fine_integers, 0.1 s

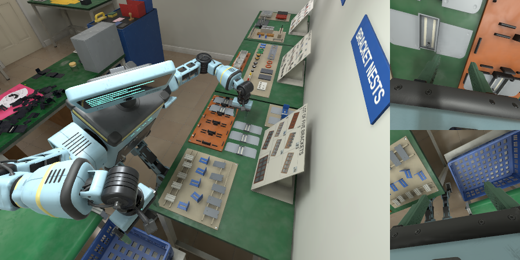R 469 -312 311, 0 0 -100, 0 -100 0, 110. L 446 524 48, 0 0 -100, -99 -16 0, 57. Base. Camera 729 -397 923, -39 56 -73, 84 54 -3
46910,-31188,31105,31408,3,19,11000,44598,52381,4846,-23968,20296,64,5718,0,0,0

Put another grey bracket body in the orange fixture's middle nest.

46919,-31189,31082,31420,3,9,11000,48937,51187,4450,-23922,20282,15,5718,8,2,0
